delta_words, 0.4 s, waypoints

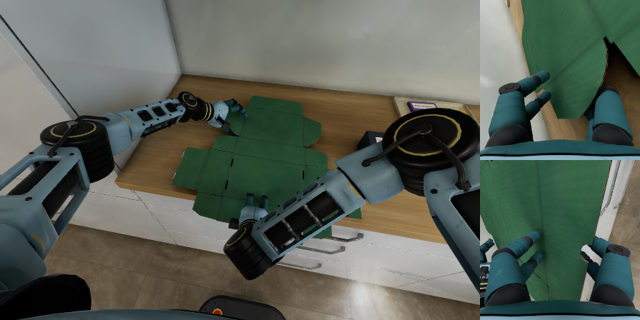R 42 564 245, 12 74 66, -14 67 -73, 55, tips 19 -36 131, 19 35 131, -19 35 131, -19 -35 131. L -4 530 591, 71 56 42, -44 82 -36, 30, tips 19 23 131, 19 -23 131, -19 -22 131, -19 23 131. Base. Head 10 53. Camera 564, 0 80 60, 100 0 0

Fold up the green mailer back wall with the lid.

R left 12 away 9 tipnear 3 tipleft 1 open 14t500492500i500509500m500508500r500492500 L right 0 tipaway 0 open 1t500500500i500500500m500500500r500500500 B500500500
